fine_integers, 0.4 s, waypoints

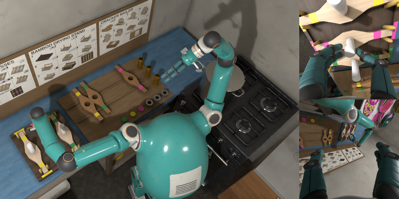R 181 37 636, 0 67 -75, -64 58 51, 126, tips 0 -75 146, 12 74 147, -12 74 147. L 278 634 119, -3 -2 -100, 99 10 -3, 32, tips 0 25 146, 12 -24 147, -12 -24 146. Base. Camera -487 497 1600, 48 -28 -83, -32 -94 13
18142,3698,63592,-9254,25653,9763,12610,0,-7491,14558,1151,7368,14672,-1151,7368,14672,27798,63422,11906,-21048,-23184,478,3174,0,2497,14574,1151,-2378,14651,-1152,-2397,14632,0,0,0

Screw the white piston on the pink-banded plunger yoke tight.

18214,3774,63662,-9251,25655,9766,12610,0,-7487,14560,1152,7360,14675,-1151,7360,14675,27798,63422,11906,-7820,-30418,441,3189,0,2508,14571,1152,-2389,14645,-1152,-2407,14626,-2,-5,-3
